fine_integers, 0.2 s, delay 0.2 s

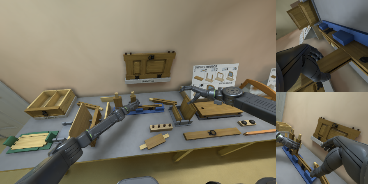R 500 -330 305, 17 55 -82, 82 39 42, 71, tips 13 -2 105, 18 81 105, 3 81 105, -11 81 102, -23 80 90. L 637 -17 127, 95 -4 -31, 5 100 4, 41, tips 11 -11 104, 17 -66 105, 3 -64 105, -11 -64 102, -24 -64 92. Base. Head -5 43. Camera 136 -9 714, 73 -7 -68, -9 -100 0
49950,-33018,30543,-14203,-25042,-8789,7095,1262,-233,10456,1793,8149,10546,324,8095,10536,-1070,8140,10196,-2281,7993,8977,63696,-1693,12687,779,18803,-9,4092,1077,-1127,10442,1663,-6568,10530,254,-6390,10525,-1060,-6405,10197,-2434,-6439,9172,0,0,0,-908,7509

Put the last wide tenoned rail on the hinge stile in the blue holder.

49910,-33019,30531,-14201,-25047,-8783,7127,1202,-312,10453,1797,8153,10544,328,8087,10534,-1068,8210,10189,-2376,8162,8900,60367,-1688,14144,783,18815,-1,5490,1212,-567,10448,1716,-7326,10530,353,-7255,10530,-1058,-7259,10197,-2333,-7473,9171,11,22,4,-903,7507
